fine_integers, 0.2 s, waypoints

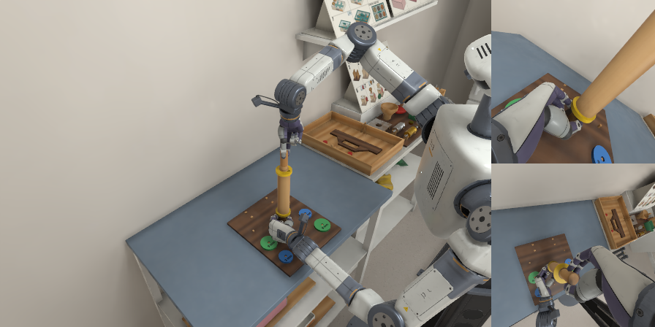R 530 -149 362, 2 44 -90, -5 -90 -44, 24, tips 14 27 124, 24 66 125, 6 67 125, -10 43 56, -22 41 51. L 531 -138 67, -6 -92 -38, -100 7 0, 11, tips 15 -27 124, 15 -61 125, 7 -45 63, -10 -42 56, -22 -41 51. Base. Camera 480 733 1009, 16 -77 -61, -99 -16 -5
53010,-14946,36163,-26874,692,-190,2421,1447,2736,12419,2369,6567,12516,573,6747,12527,-1008,4301,5590,-2170,4149,5109,53144,-13848,6727,14285,-15278,9625,1073,1520,-2705,12389,1549,-6068,12512,667,-4487,6309,-998,-4242,5605,-2156,-4147,5126,0,0,0

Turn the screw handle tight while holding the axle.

53022,-14934,36145,-26743,2917,-703,2807,1447,2436,12419,2369,6867,12516,573,7047,12527,-1022,4331,5569,-2125,4130,5156,53168,-13889,6731,14294,-15272,9629,0,2067,-6297,10883,2262,-2752,10808,663,-4489,6301,-1009,-4265,5567,-2114,-4147,5130,3,14,-1
